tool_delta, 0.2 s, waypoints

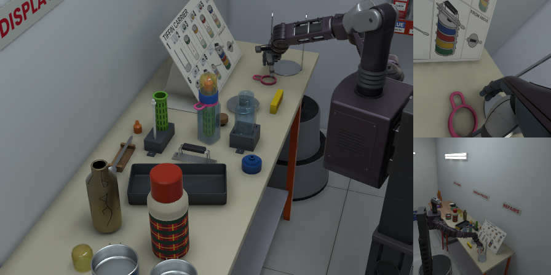R 206 1130 1917, 0 100 0, -15 0 99, 68, tips 13 -1 105, 20 80 105, 5 79 105, -9 34 55, -18 33 50. Base. Camera 2030, -1 60 80, 100 1 0

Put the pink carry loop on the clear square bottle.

R500499505500500501501t500500500i500500500m500500500r500500500l500500500 B500500500
